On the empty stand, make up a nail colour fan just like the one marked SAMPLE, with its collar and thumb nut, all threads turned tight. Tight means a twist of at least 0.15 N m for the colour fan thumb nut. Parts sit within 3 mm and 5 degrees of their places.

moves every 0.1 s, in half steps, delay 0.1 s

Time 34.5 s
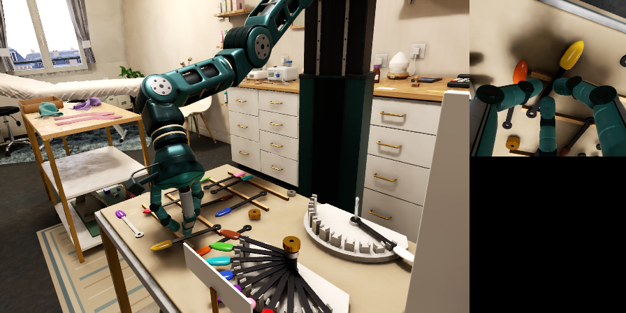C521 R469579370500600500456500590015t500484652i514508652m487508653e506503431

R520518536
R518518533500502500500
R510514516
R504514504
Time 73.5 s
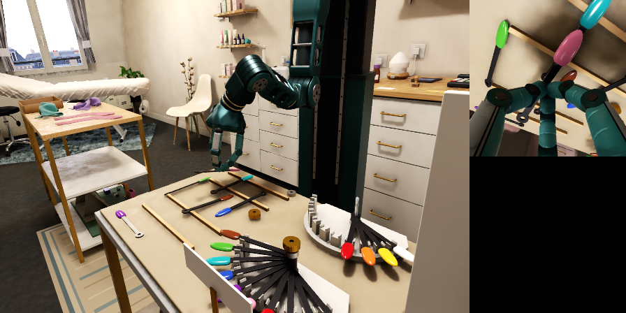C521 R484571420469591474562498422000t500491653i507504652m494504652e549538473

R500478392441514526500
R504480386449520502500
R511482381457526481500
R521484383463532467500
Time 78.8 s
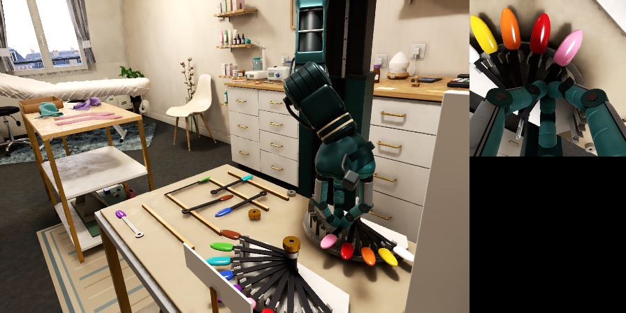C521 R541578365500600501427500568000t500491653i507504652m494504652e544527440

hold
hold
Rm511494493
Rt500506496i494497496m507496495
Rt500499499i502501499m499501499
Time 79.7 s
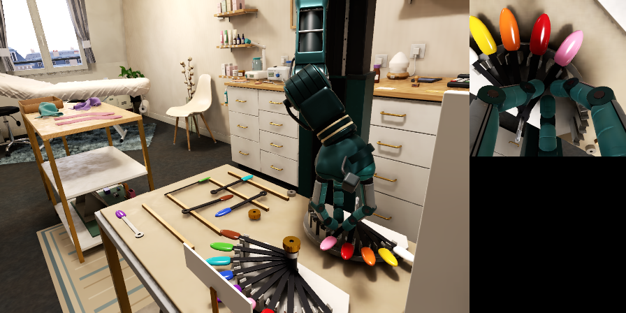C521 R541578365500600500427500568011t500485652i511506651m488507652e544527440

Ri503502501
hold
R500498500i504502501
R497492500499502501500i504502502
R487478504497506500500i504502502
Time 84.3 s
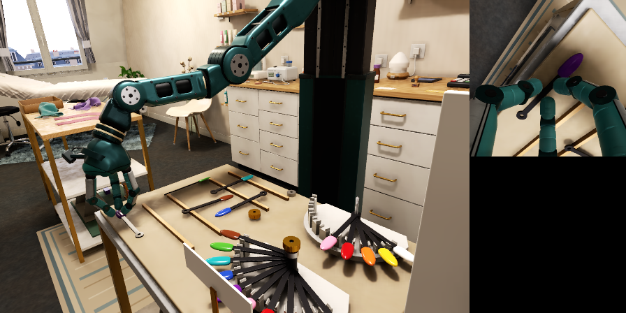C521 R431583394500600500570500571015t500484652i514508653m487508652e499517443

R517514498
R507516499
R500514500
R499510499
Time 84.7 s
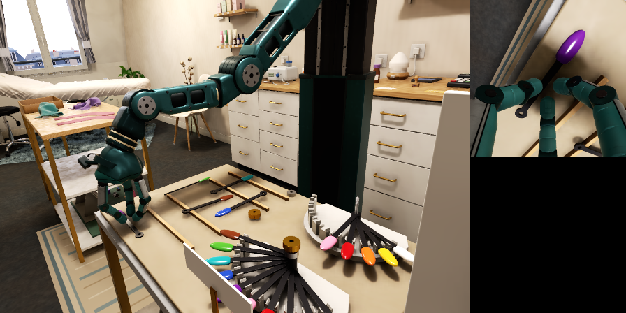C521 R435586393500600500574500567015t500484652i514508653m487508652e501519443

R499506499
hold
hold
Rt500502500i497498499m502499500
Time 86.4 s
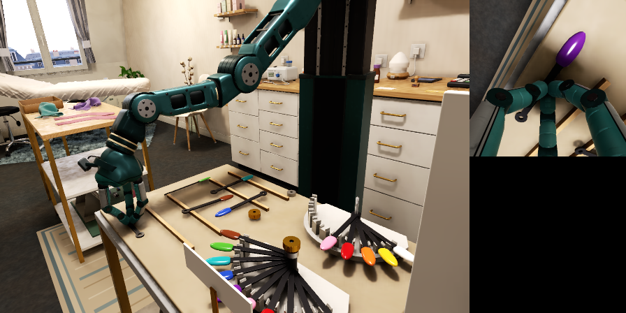C521 R435587393500600500574500567000t500491653i507504653m494504652e501519443

R500480500
R501484501
hold
hold
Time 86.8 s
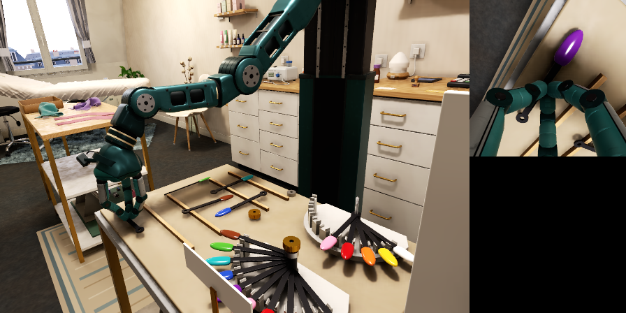C521 R435584393500600500574500567000t500491653i506504653m494504652e502520443

hold
hold
R500498500
R500492500e499492501
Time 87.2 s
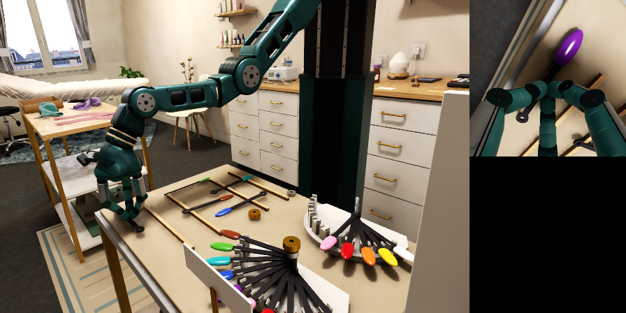C521 R435584393500600500574500567000t500491653i506504653m494504652e501520443

R500480500e499480501
R500466500e500466500
R500456500e500458500
R500446500e500458500
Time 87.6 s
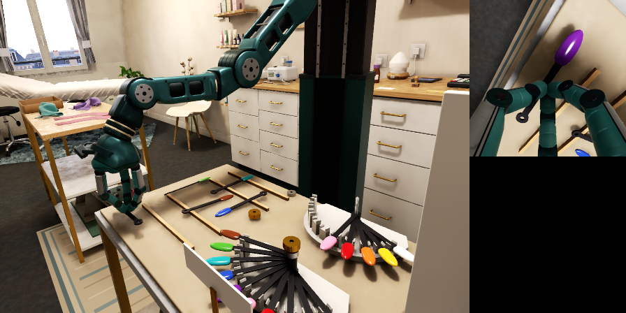C521 R435577393500600500574500567000t500491653i506504653m494504652e501513443

R500450500e500460500
R501460501e500460500
R500460500e500458500
R500460500e500458500
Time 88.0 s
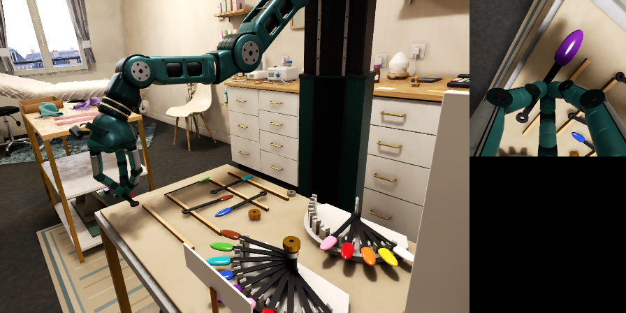C521 R435568393500600500574500567000t500491653i506504653m494504652e502506443

R500458500e500458500
R500458500e500458500
R500458500e500458500
R500460500e500458500
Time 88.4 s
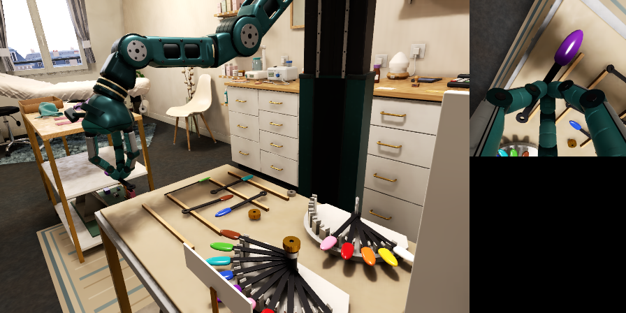C521 R435558393500600500574500567000t500491653i506504653m494504652e501497443

R500462500e500458500
R500470500e500458500
R500484500e500472500
hold
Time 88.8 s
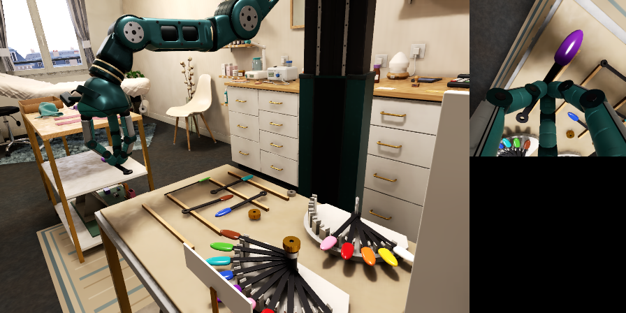C521 R435551393500600500574500568000t500491653i506504653m494504652e501488443

hold
hold
hold
hold
R520494495497492503500
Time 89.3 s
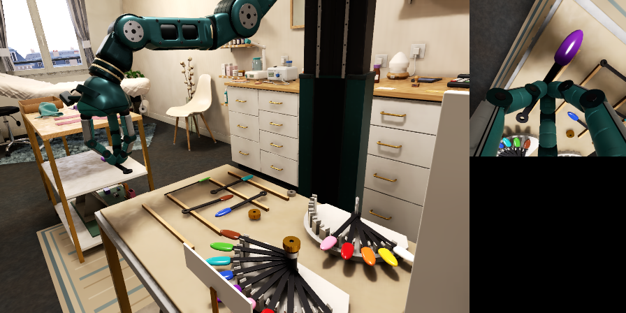C521 R435551393500600500574500567000t500491653i506504653m494504652e501487443

R541488488494484508500
R565492485488478517500
R582496482481472524500
R601498478480466528500
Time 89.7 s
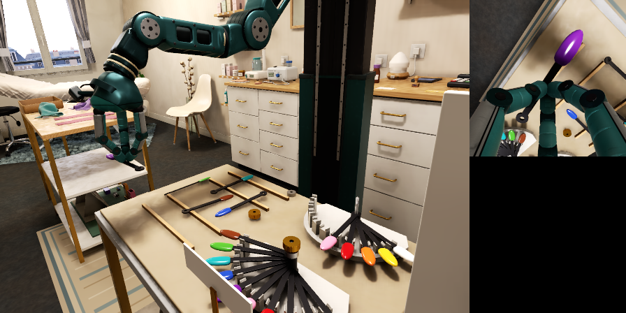C521 R442549391493600495566508575000t500491653i506504653m494504652e511496447

R614500474480460528500
R618504470484456521500
R618508467491456514500
R618510467497458508500
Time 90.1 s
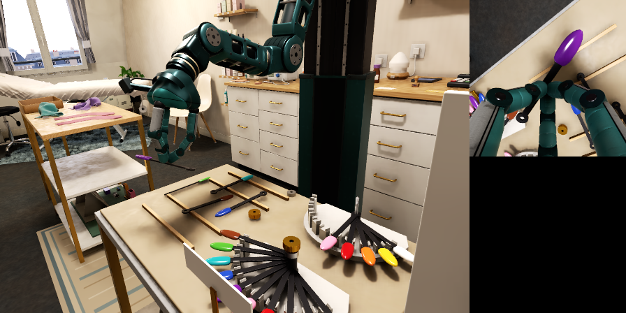C521 R469549384478594475534532589000t500491653i506504653m494504652e535512461

R617510469501458504500
R615512467506456503500
R617514466506456503500
R618516467507458499500
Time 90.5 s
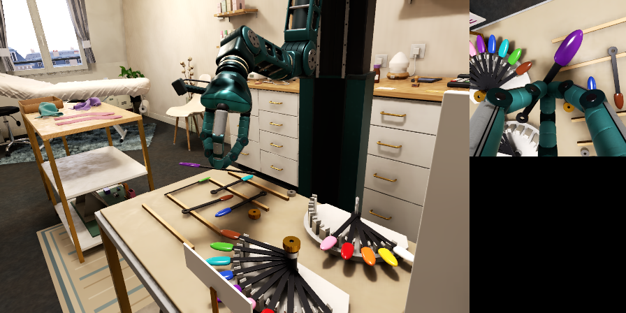C521 R492551377481594471507531595000t500491653i506504653m494504652e542514463

R615516467513458496500
R614520466523456495500
R611524463531458492500
R605530466536462491500
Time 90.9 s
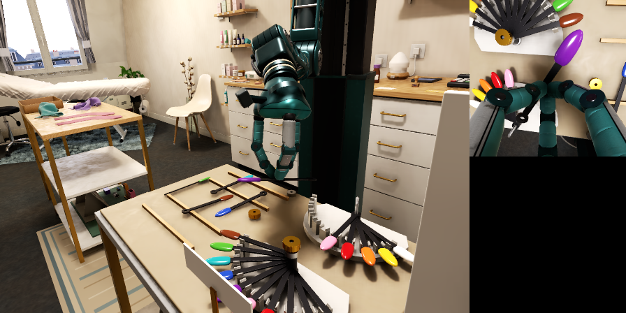C521 R518555370491597476475521595000t500491653i506504653m494504652e545514460

R595534470534464492500
R570536478523474495500
R541536488510484496500
R520526498503492497500
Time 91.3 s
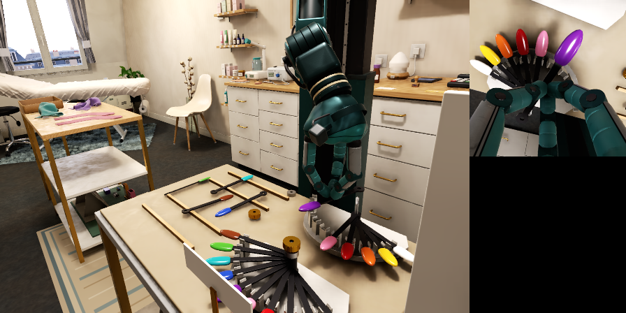C521 R538563364499600499452501588000t500491653i506504653m494504652e546508444

hold
hold
R499500499
hold
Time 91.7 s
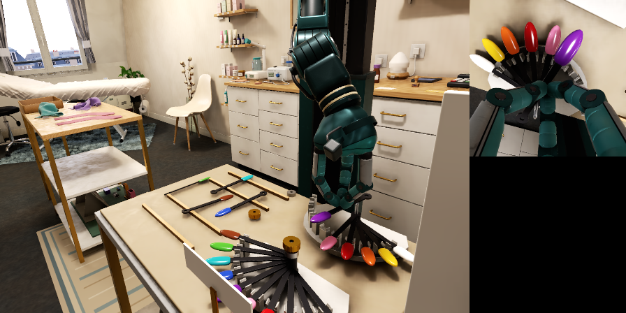C521 R541566364500600500449500586000t500491653i506504653m494504652e546507443

hold
R497500508
R492500521499498501500
R492502527497498503500
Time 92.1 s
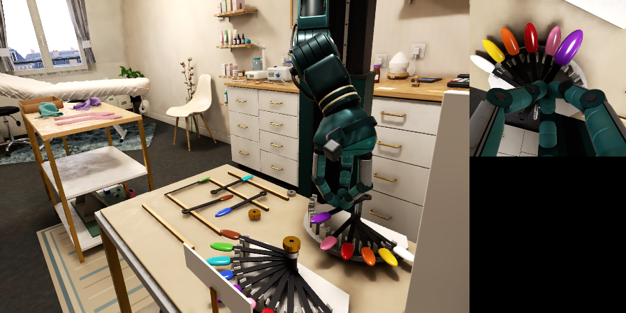C521 R540566364500600500449500586000t500491653i506504653m494504652e546508444

R494504522
R497506511500498503500
R498510504
R499508499500500500500
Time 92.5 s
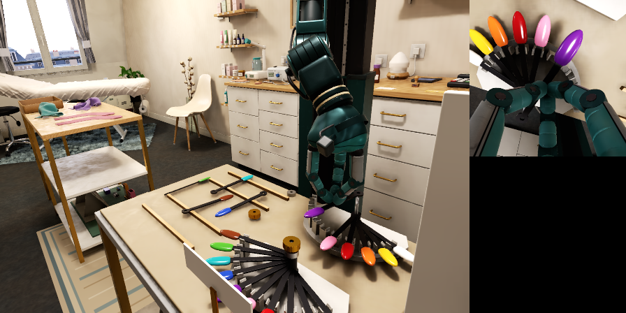C521 R539567368498600499448500585000t500491653i506504653m494504652e547510448

hold
hold
hold
R501500501
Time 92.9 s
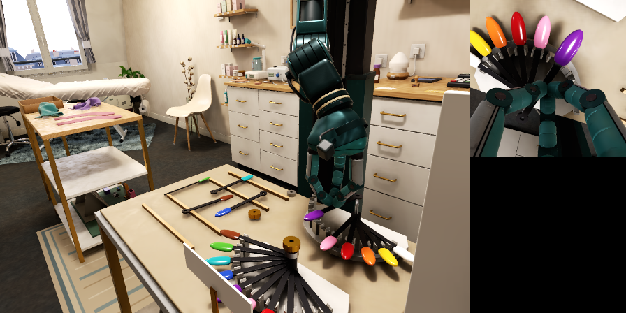C521 R539568368498600499448500585000t500491653i506504653m494504652e547510448

R501502501
R500506500
R500506500
R500504500
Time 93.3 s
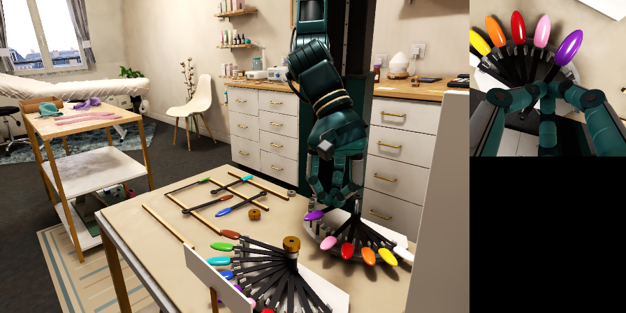C521 R539569368498600499448500585000t500491653i506504653m494504652e547510448

R500504500
hold
hold
R500500500
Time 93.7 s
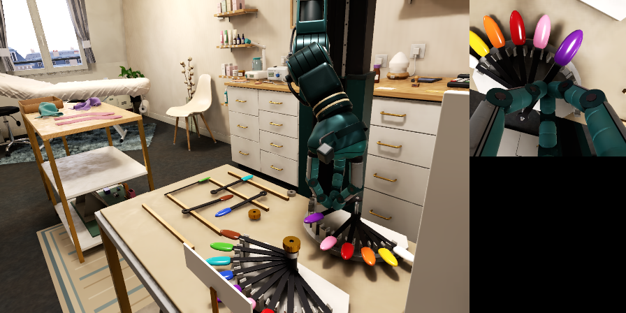C521 R539570368498600499448500585000t500491653i506504653m494504652e547510448

hold
R500502500
R499514501
R499526501
R500530500
R500528500
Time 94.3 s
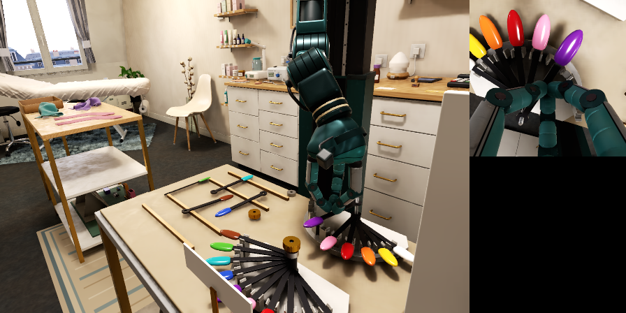C521 R539573369498600499448500585000t500491653i506504653m494504652e546510448

R500520500i489494493
R500512500
hold
hold
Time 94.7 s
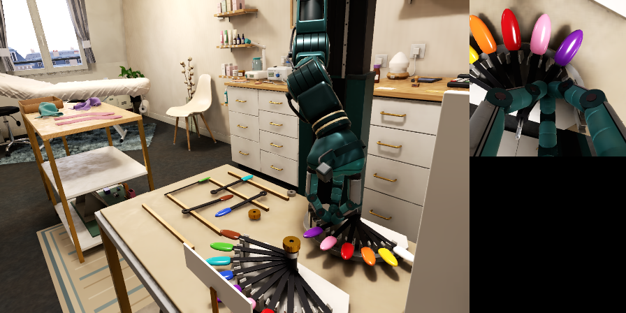C521 R539577368498600499448500585000t500491653i506504653m494504652e546510448

hold
Rt500508496i491495494m509495494
Rt500502498i497498497m502499497
Rt500496499i505503499m495503499
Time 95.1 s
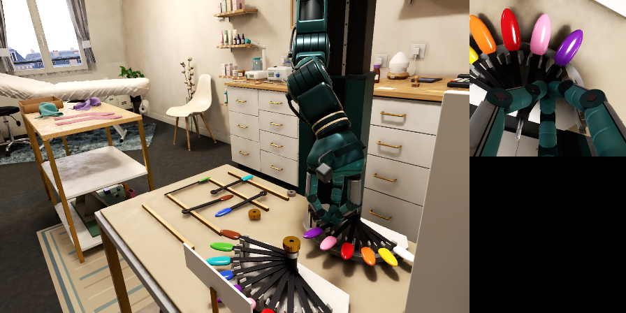C521 R539577368498600499448500585000t500491653i507504652m494504652e546510448

Rt500493500i507504500m493504501
hold
hold
Rt500499500m498501500
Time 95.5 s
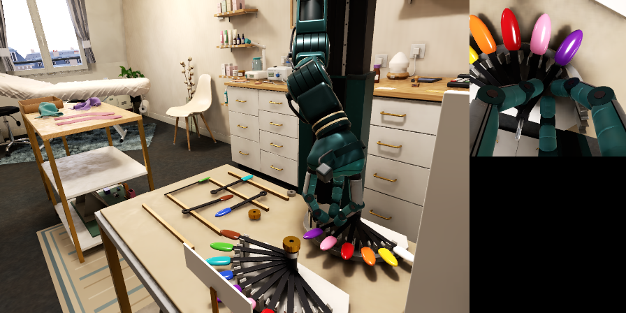C521 R539577368498600499448500585012t500484653i512507652m488507652e546510448

Ri503501501
R500498500
R500496500i503502501
R493486504i503502501
R483470511494500500500
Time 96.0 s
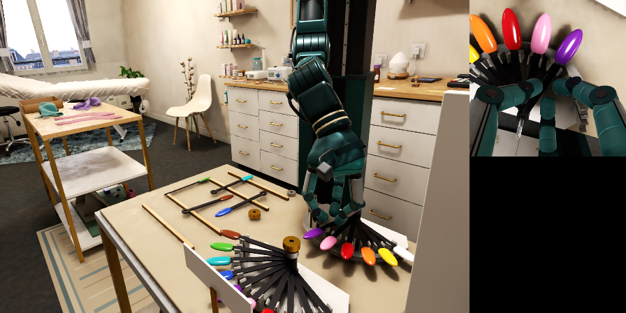C521 R539577369498600499448500585015t500484652i514508652m486508652e546510448

R463466527480500502500i500500501
R437474549466500508500i499499500
R418484565467500509500
R408496569481500509500
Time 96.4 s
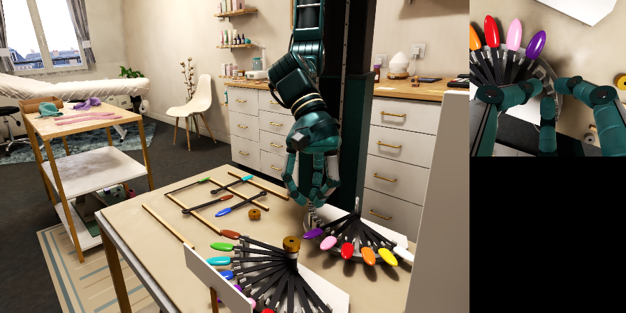C521 R528570376495598481448513584016t500484652i515508653m486508652e547514460

R402508568498502507500
R401518564511502503500
R407528559526500492500
R414532552540500478500
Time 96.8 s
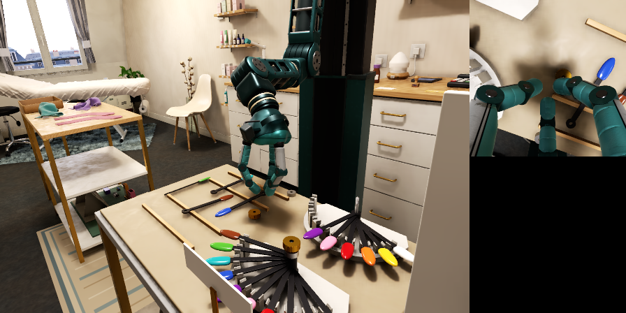C521 R507572391492598482448512585015t500484652i514508653m486508652e545515469

R431532541539500474500
R454530527524500482500
R477522516512500492500
R493508507
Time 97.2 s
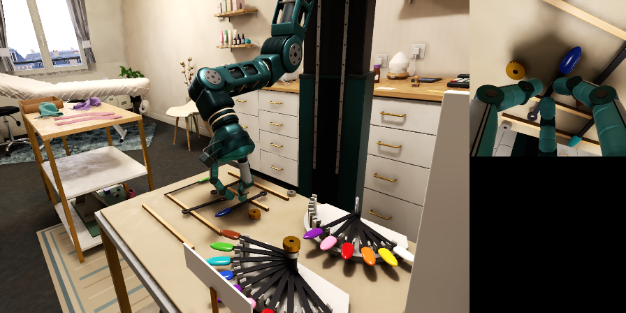C521 R495580400508600504449501586015t500484652i514508653m486508652e528509457

hold
hold
hold
hold
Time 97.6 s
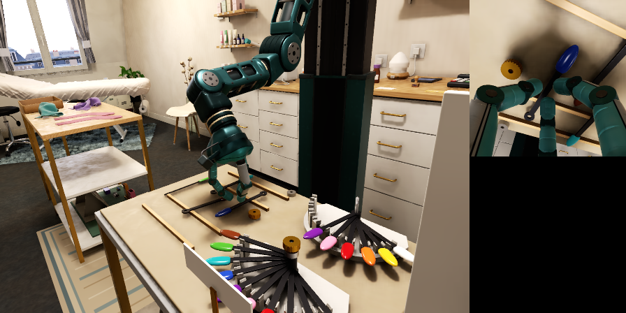C521 R495580400508600504449500586015t500484652i514508653m486508652e528509456

hold
R499502499
hold
hold
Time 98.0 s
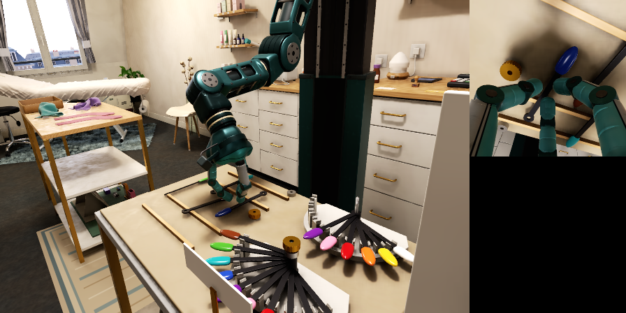C521 R494580400508600504449500586015t500484652i514508653m486508652e528509456

hold
R508506517
R516514534501498499500
R515516530
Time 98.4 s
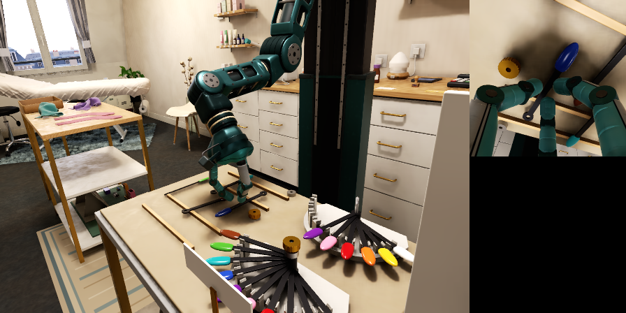C521 R496582403508600505448500585015t500484652i514508653m486508652e530510459

R507512516
R503514506
R500514500
R499510499
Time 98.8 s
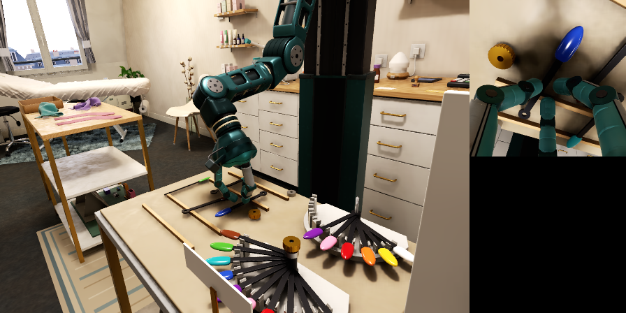C521 R497584405508600505448500585015t500484652i514508653m486508652e531511460

R500506500
R500502500
hold
hold
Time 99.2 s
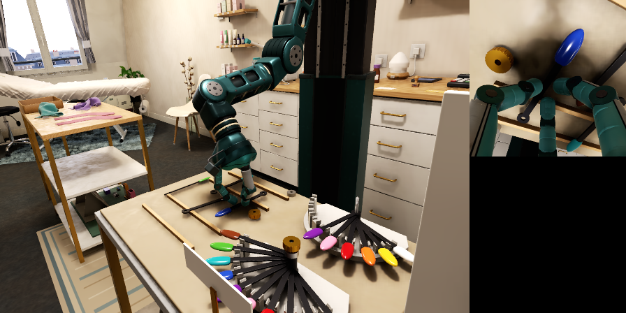C521 R497585405508600505448500585015t500484652i514508653m486508652e531511460

hold
hold
R501500501
hold
hold
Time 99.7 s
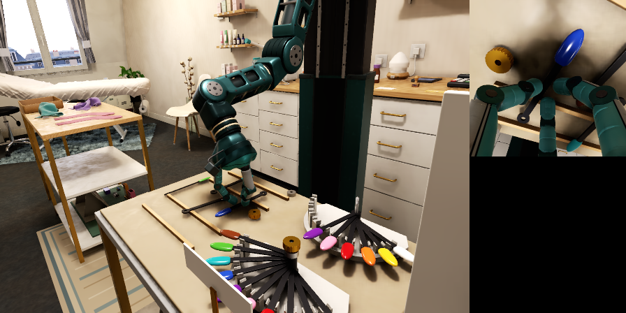C521 R497585405508600505448500585015t500484652i514508653m486508652e531511460

hold
Rt500505500i495497500m504498500
hold
Rt500505500i495497500m504498500
